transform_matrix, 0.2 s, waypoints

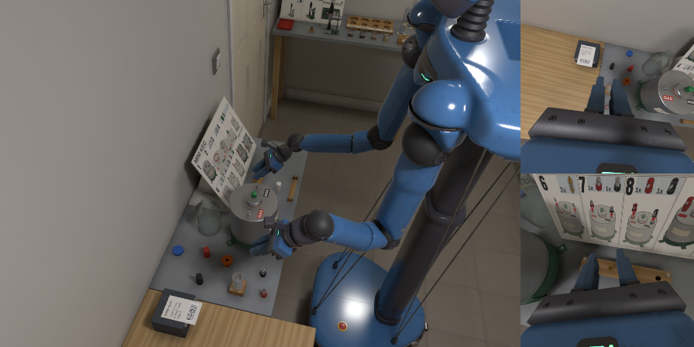R 575 -141 91, 66 24 -71, 34 -94 0, 32. L 452 389 362, 71 1 -71, 2 -100 0, 15. Base. Camera 316 1017 1355, 14 -67 -73, -97 -23 2
right matrix: 0.668 0.341 0.662 0.575 0.239 -0.940 0.243 -0.141 0.705 -0.004 -0.709 0.091; gripper: 0.032
left matrix: 0.707 0.016 0.707 0.452 0.010 -1.000 0.013 0.389 0.707 -0.002 -0.707 0.362; gripper: 0.015
base: 0.000 0.000 0.000

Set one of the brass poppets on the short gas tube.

right matrix: 0.667 0.341 0.662 0.574 0.241 -0.940 0.242 -0.141 0.705 -0.002 -0.709 0.089
